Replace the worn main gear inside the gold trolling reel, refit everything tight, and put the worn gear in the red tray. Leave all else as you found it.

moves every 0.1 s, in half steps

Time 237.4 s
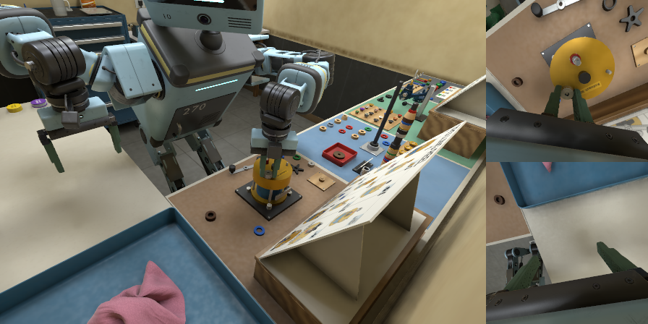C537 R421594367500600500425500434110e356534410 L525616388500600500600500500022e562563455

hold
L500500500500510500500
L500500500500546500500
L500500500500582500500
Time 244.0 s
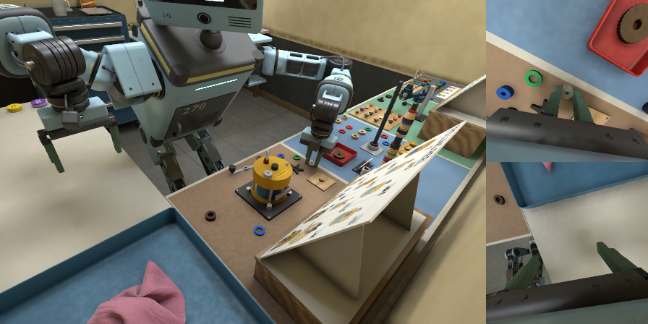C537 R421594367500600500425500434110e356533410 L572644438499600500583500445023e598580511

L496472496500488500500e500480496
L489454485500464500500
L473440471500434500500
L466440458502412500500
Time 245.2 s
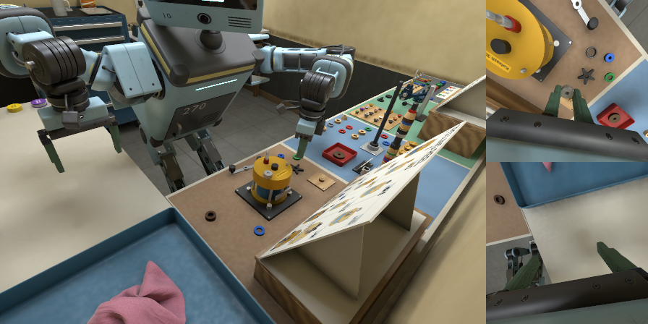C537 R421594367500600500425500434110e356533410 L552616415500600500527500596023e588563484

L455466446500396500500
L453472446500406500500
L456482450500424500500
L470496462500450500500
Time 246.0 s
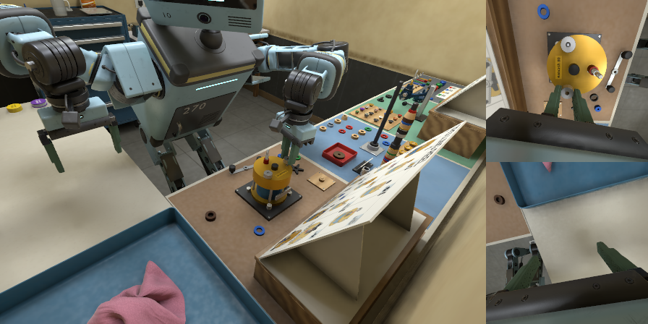C537 R421594367500600500425500434110e356533410 L540613401500600500449500586023e576558469

L500500500500500500500
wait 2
L502500500
L502502500
L502504500
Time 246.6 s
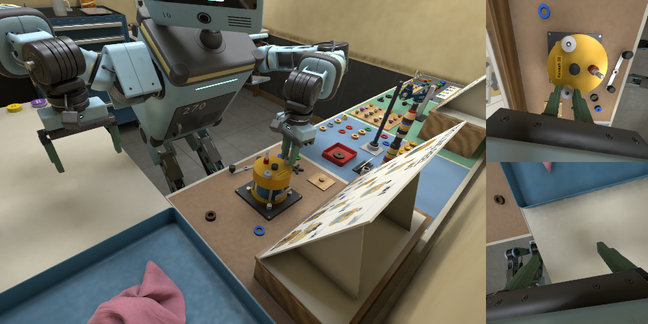C537 R421594367500600500425500434110e356533410 L540613401500600500449500586023e576558469

L502506500
L500508500
L500508500
L500510502
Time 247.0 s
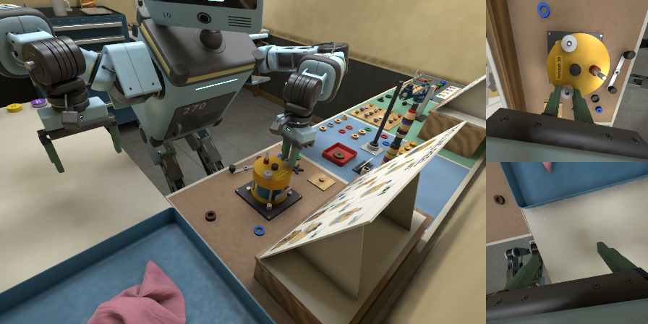C537 R421594367500600500425500434110e356533410 L541615401500600500449500586023e577559469

L500506502500502500500
L500502502502510500500
L500502502502536500500
L500502500502574500500
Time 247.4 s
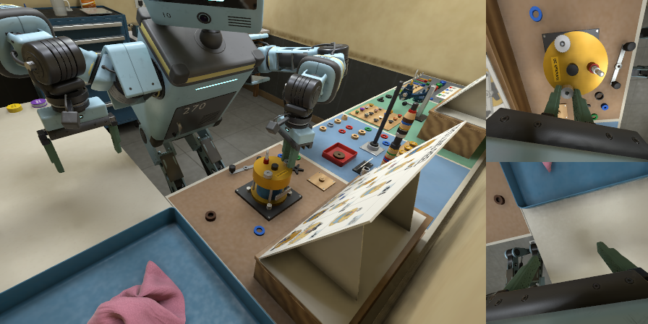C537 R421595367500600500425500434110e356533410 L541615401500600500467500594023e577560469

L500502500502600500500
L500502500500608500500
L498502500500610502500
L498502500500608500500
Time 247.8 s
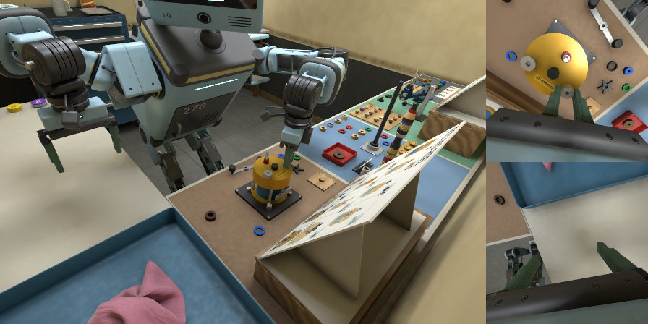C537 R421595367500600500425500434110e356533410 L541615401500600500546500589023e577563469

L498502502500608500500e502506496
L498502502500610502500
L498502502500608502500
L498502502500608500500
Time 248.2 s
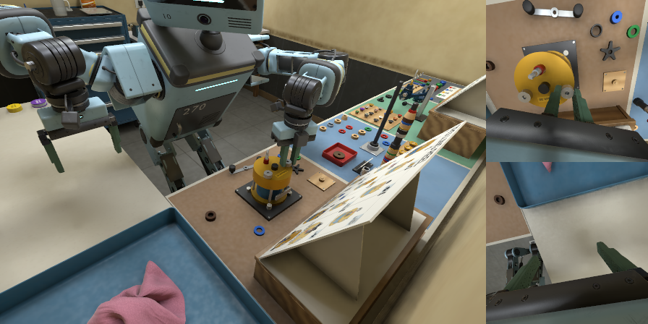C537 R421594367500600500425500434110e356534410 L540615401500600500597500526023e577565468

L498502502500608502500
L498502502500610502500
L498502502500608500500e502504502
L498502504500608502500
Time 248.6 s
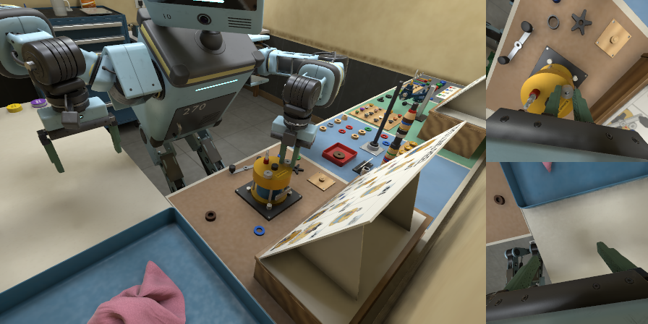C537 R421595367500600500425500434110e356534410 L540615401500600500584500446023e577567468

L498502504500608502500
L498502504500610500500
L500502504500608500500
L500502504500608500500
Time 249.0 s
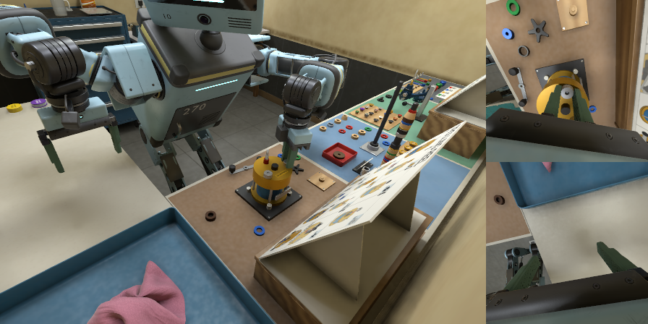C537 R421595367500600500425500434110e356534410 L540615401500600500517500401023e578569468

L500502504500610500500
L500502504500608500500e502502502
L500502504500608500500
L500502504500608500500
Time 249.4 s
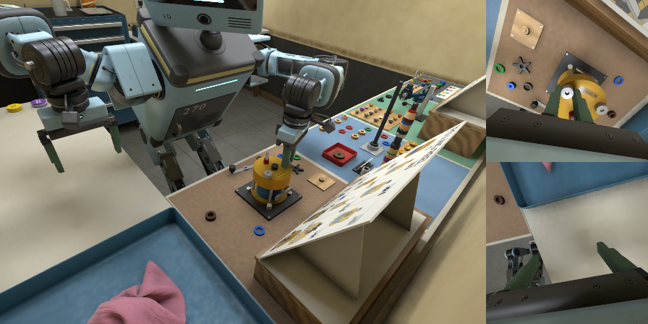C537 R421595367500600500425500434110e356534410 L540615401500600500439500421023e578570468

L500502502500608500500
L502502502500608500500
L502502502500608502500
L502502502500608502500
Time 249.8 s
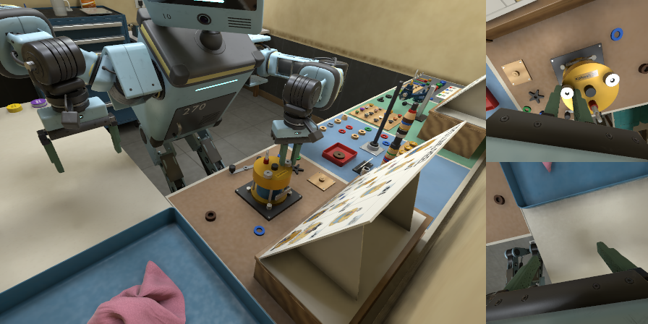C537 R421595367500600500425500434110e356534410 L540615401500600500400500491023e578571468

L500502502500584500500
L500502502500540500500e500496500
hold
hold
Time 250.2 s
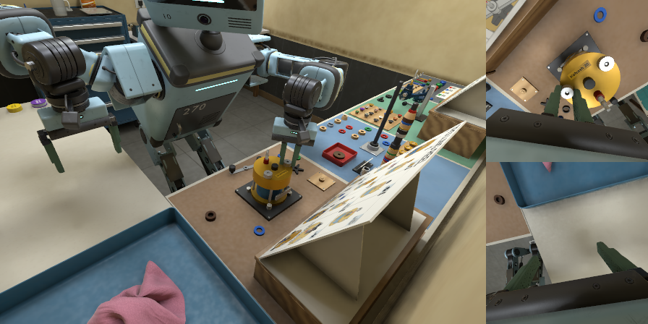C537 R421595367500600500425500434110e356534410 L540615401500600500402500520023e578571468

L500500500500500500500
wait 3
L500502502500498500510
L500502502502488500500
L500502500502450500500
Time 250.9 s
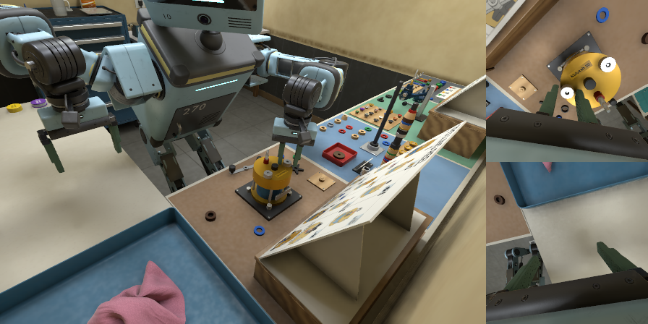C537 R421594367500600500425500434110e356534410 L540616401500600500401500516033e578571468

L500500498500412500500
L500500498500394500500
L500500500500390500500
L500500500500392500500
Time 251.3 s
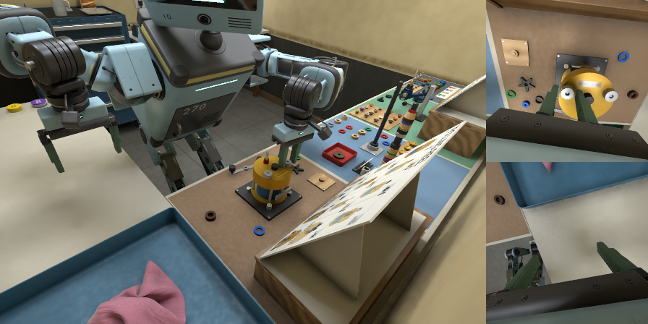C537 R421594367500600500425500434110e356534410 L540616401499600500423500437033e578571468

L500498500500390498500
L500498500502390498500
L500500500500390500500e502490504
L500500500500392500500
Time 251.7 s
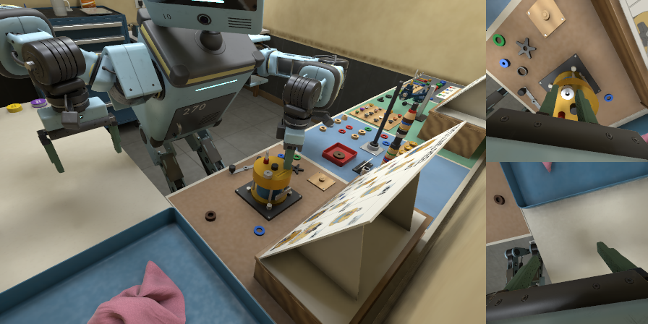C537 R421595367500600500425500434110e356534410 L540616401500600500496500400033e578569468

L500500500500390500500
L498500500500392500500
L500500500500390500500
L500500500500392500500
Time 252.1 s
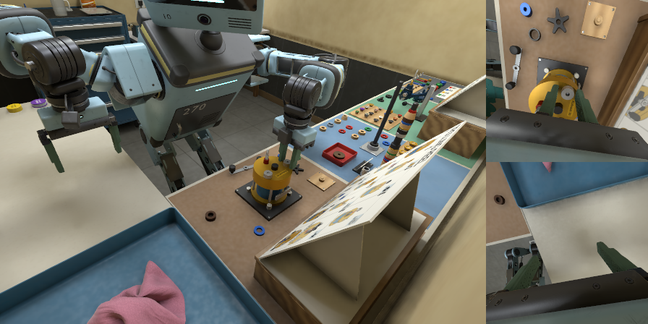C537 R421594367500600500425500434110e356534410 L540616401500600500571500429033e578568468

L500500500500390500500
L500500500502390500500e498488500
L500500500502392500500
L500500500500392498500
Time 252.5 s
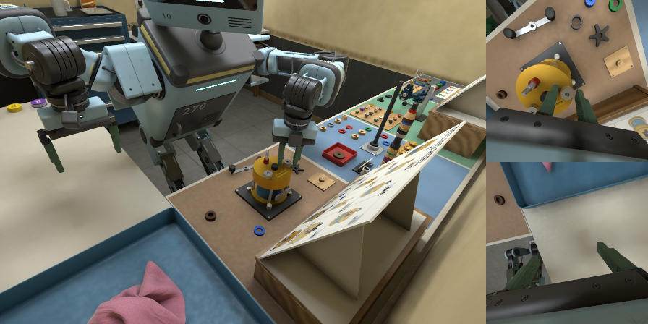C537 R421594367500600500425500434110e356533410 L540616401499600500600501505033e578566468

L500500500500392498500
L500498500500392500500
L500500500500390500500
Re502500500 L500500500500390500500e498486502
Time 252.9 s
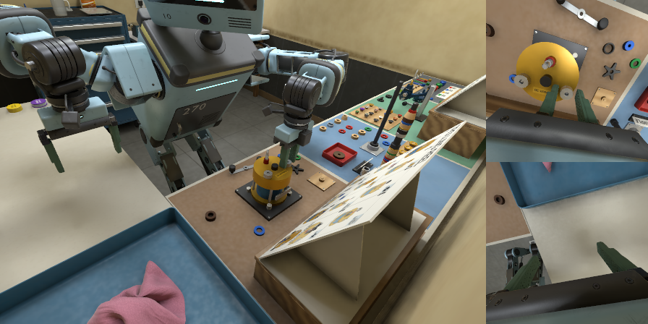C537 R421595367500600500425500434110e356533410 L540615401500600500563500578033e577565469

L500500500502392500500
L500500500502392500500
L500500500500392500500
L500500500500390500500
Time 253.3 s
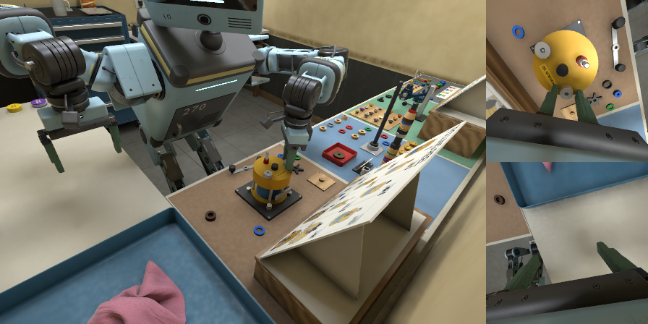C537 R421594367500600500425500434110e356534410 L540615401499600500485500599033e577562469

L500500500500398500480
L500498500502434500500
L500500500502476500500
hold
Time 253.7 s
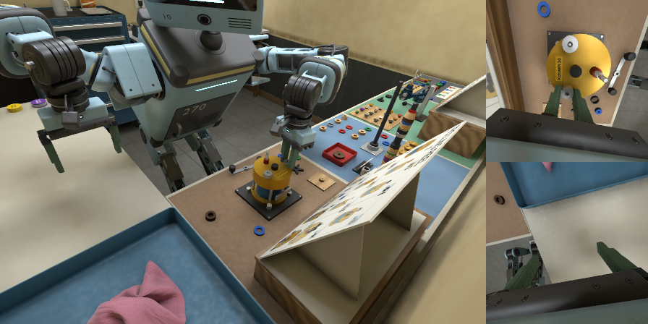C537 R421594367500600500425500434110e356534410 L540615401499600500448500585022e577561469

L500500502500510500500
L500500502500550500500
L500500502500590500500e500506498
L500500502500608500500
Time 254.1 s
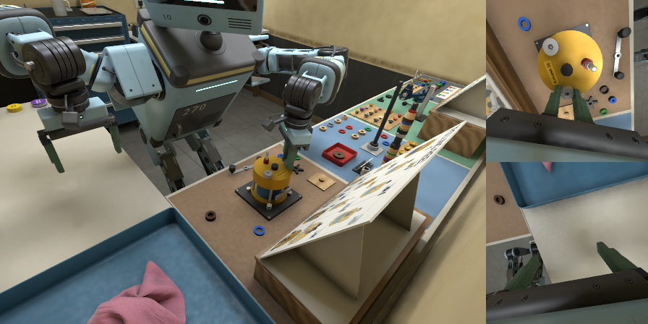C537 R421595367500600500425500434110e356534410 L540615401500600500491500600022e577562469

L500500502500610500500
L500500502500610500500
L500500502500612500500
L500500502498612502500e502506500
